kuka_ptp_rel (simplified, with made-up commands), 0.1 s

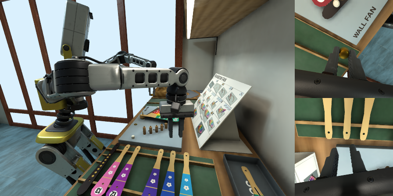R joints 111 51 -114 78 -75 85 -62, 513 -340 919, 0 1 -100, -100 7 0, 24. L joints 123 36 -126 92 116 -75 131, 482 198 938, 0 0 -100, -100 6 0, 20. Torso joints 332. Base. Camera 389 -778 1186, 6 96 -27, 100 -7 -4

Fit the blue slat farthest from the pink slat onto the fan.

R: PTP_REL {A1 -0.81, A2 0.00, A3 -0.07, A4 -3.46, A5 0.10, A6 0.26, A7 0.70}
L: GRIP(0.4)
